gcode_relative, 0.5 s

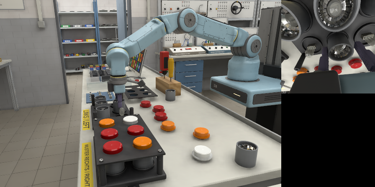R 737 143 56, 1 -1 -100, 2 -100 1, 57. Base. Camera 831 952 335, -21 -94 -28, -97 23 -3

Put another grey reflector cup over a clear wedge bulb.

G91 G1 X-6.4 Y-0.6 Z27.9 A0.0 B0.0 C0.0 S56.9
